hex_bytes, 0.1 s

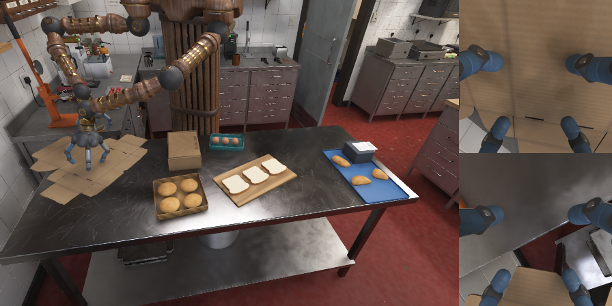R -789 812 1322, -12 95 28, 40 31 -86, 109, tips 0 -64 179, 65 0 179, 1 64 179, -64 0 179. L -691 807 999, -22 97 -10, 88 24 42, 107, tips 0 61 179, 64 0 179, 0 -65 179, -65 0 178. Base. Camera 1723, 2 59 81, 100 -4 0

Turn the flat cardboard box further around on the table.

7058267E18007DC7946FE800800800800800800800800800800800800800800800800800800622800800800800800800800800800800800800800800800
